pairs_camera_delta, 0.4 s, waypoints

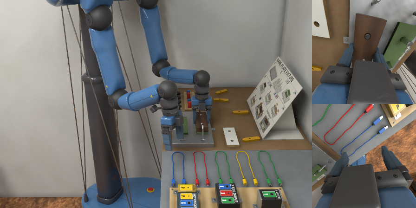R 75 152 1568, 13 93 34, -49 36 -79, 94. L 222 80 1896, 4 90 44, -100 2 6, 55. Base. Camera 964, -3 -90 -44

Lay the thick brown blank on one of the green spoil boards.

R: position x=+0 y=+0 z=+0 | L: position x=+0 y=+2 z=+1 grip=+13 | base forward=+0 left=+0 turn_left=+0.0
